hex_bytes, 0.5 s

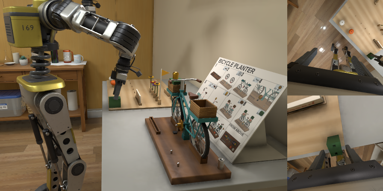R -134 334 1064, -26 97 -3, 16 1 -99, 66. L -340 23 1469, 0 100 0, 65 0 -76, 110. Base. Camera 404, 0 30 95, 100 -1 0

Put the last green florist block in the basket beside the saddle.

7FB7FF863800800800C43800800800800800800000800800800
